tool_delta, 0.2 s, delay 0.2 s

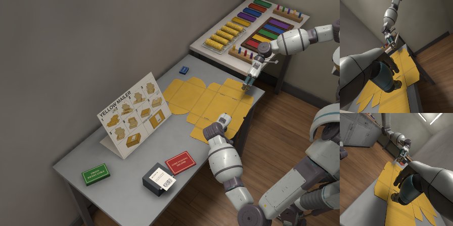R 482 1456 1505, -29 93 -22, -47 -34 -81, 27, tips 21 34 153, 30 81 154, 6 82 155. L 292 1455 1178, 4 93 37, -46 34 -82, 27, tips 21 -34 153, 30 -82 154, 6 -82 155. Base. Camera 1528, 0 75 66, 100 0 0

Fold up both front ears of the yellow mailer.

R527485536500501500499t500500500i500500500m500500500 L528515537500501500501t500499500i500500500m500500500 B500500500
